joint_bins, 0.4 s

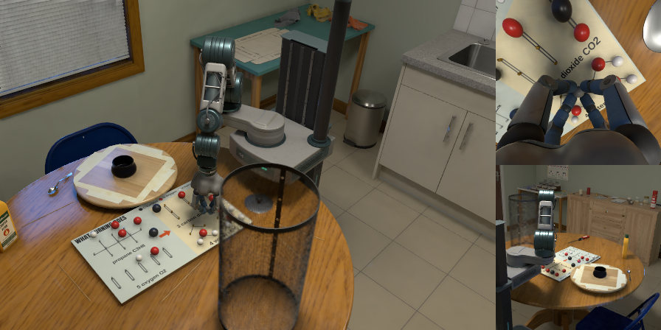R joints 73 -108 32 117 0 30 -50, 396 36 70, 1 0 -100, 10 100 0, 15, tips 0 -17 156, 18 0 156, 0 17 157, -17 0 157. Torso joints 596. Base. Camera 1195 873 1135, -61 -51 -60, -67 74 5

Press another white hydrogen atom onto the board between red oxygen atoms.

125 115 129 131 128 124 156 1 128 128 128 128 128 128 128 128 128 128 128 128 128 128 128 128
